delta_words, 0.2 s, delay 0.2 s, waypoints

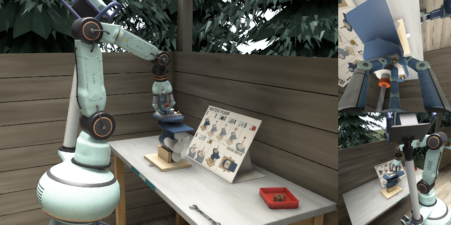R -26 311 1607, 7 98 19, -92 -1 40, 19, tips 0 -18 146, 15 8 146, -15 9 147. Base. Camera 1313, 0 20 98, 100 0 0

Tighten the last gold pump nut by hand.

R down 2 tipnear 3 ccw 26 tipright 4 open 1t500500500i500501500m500500500 B500500500
